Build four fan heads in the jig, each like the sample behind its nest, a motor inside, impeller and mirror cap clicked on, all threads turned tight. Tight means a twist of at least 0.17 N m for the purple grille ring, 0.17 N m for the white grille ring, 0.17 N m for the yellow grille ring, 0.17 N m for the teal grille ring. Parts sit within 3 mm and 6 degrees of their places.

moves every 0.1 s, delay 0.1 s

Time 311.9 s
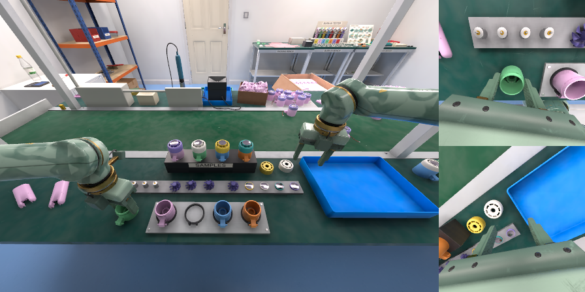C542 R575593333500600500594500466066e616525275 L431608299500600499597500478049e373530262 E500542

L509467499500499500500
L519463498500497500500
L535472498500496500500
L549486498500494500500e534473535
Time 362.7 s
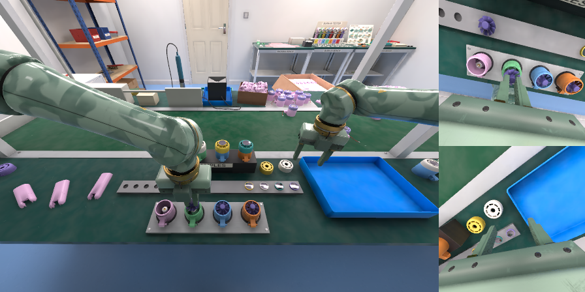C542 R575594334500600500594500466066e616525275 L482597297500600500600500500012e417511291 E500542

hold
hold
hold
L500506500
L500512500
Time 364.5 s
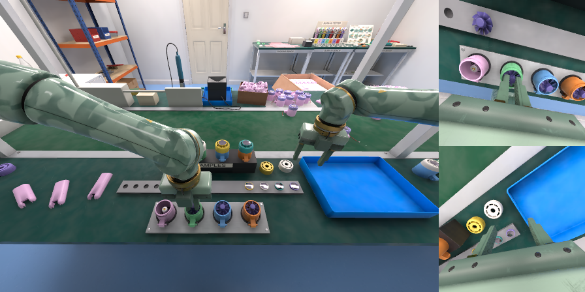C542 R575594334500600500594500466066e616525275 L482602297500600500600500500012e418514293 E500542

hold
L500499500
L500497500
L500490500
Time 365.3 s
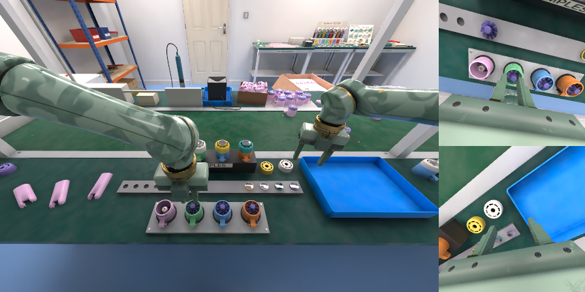C542 R575594334500600500594500466066e616525275 L478595302500600500600500500022e412511289 E500542

L468508536500500500506
L468515537
L470516534
L480517522
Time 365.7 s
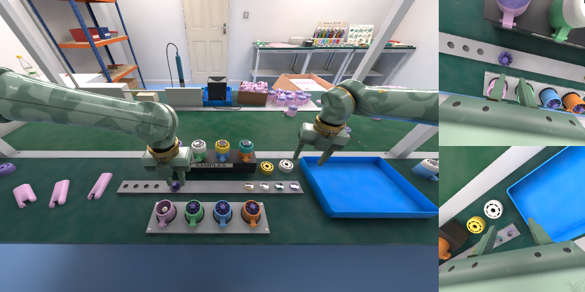C542 R575594334500600500594500466066e616525275 L465599317501600499600499500028e404518288 E500542

L490516511
L497510503
hold
L500500499
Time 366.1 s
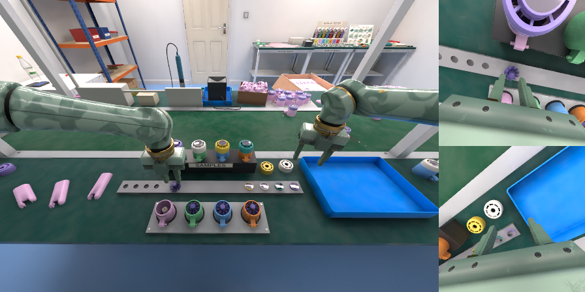C542 R575594334500600500594500466066e616525275 L463604320500600500600500500028e403521288 E500542

hold
hold
L500505499
L500511499
L500514499
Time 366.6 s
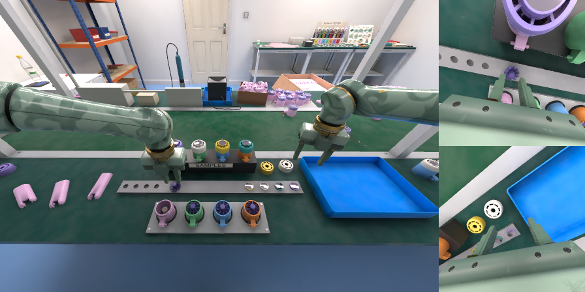C542 R575594334500600500594500466066e616525275 L462606320500600500600500500028e403523289 E500542

L500512499
L500506499
hold
hold
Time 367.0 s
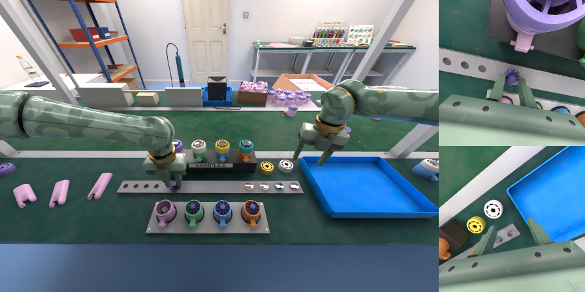C542 R575594334500600500594500466066e616525275 L462609320500600500600500500028e403525290 E500542

L500500500500500500472
hold
hold
hold
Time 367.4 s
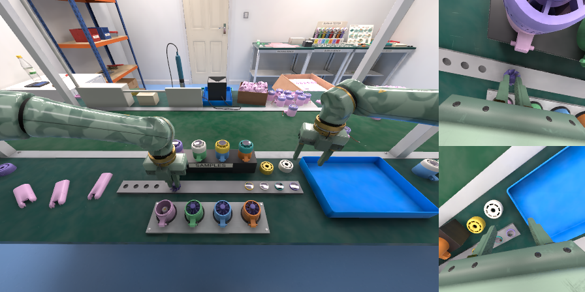C542 R575594334500600500594500466066e616525275 L462609320500600500600500500012e403525290 E500542

L500498499
L500489499
L500478496
L499469483
L498467469
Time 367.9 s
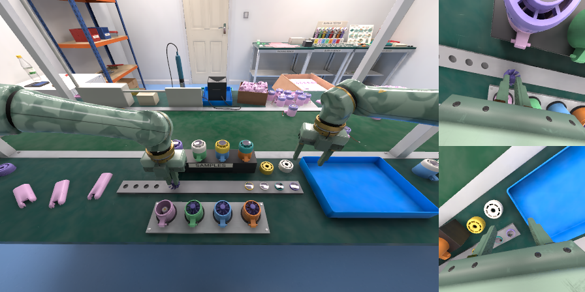C542 R575594334500600500594500466066e616525275 L462600315500600500600500500012e401520287 E500542

L497475457
L496485452
L497499462
L498508478
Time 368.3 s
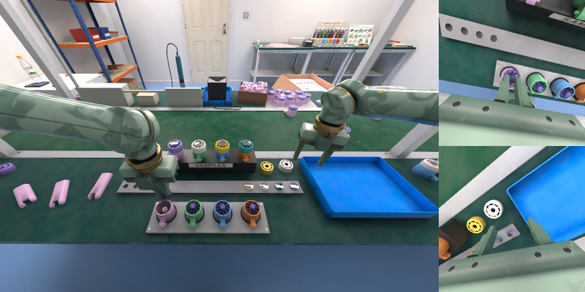C542 R575594334500600500594500466066e616525276 L461595301500600501600500500012e396513281 E500542

L500508490
L500503496
hold
hold
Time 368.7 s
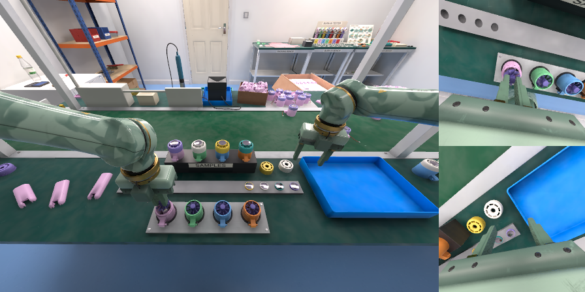C542 R575594334500600500594500466066e616525275 L461597298500600500600500500012e396514281 E500542

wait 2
L500506500
L499512499
L499515499
L500513499
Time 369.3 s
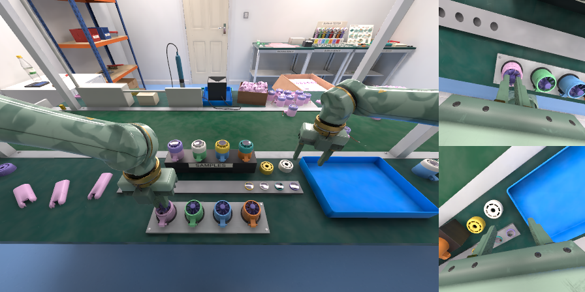C542 R575594334500600500594500466066e616525275 L461602298500600500600500500012e396517283 E500542

L500514499
L500513500
L499514500
hold
